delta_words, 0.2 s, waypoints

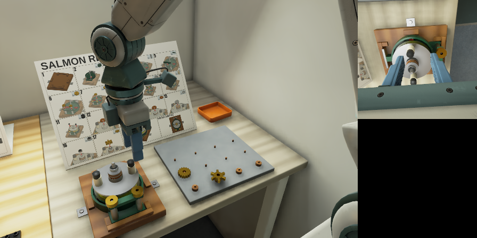R -100 339 422, 1 100 0, 49 -1 -87, 44. Base. Camera 1268, 0 53 85, 100 1 0

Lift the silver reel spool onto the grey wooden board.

R left 38 down 2 near 7 tipaway 0 B500500500
